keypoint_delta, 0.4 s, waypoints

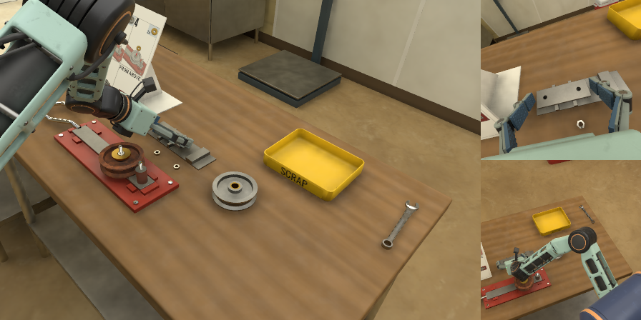R -139 591 827, 50 67 54, 73 2 -69, 124. Base. Camera 619, 4 63 77, 100 -6 0

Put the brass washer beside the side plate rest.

R500488500497500503503500497
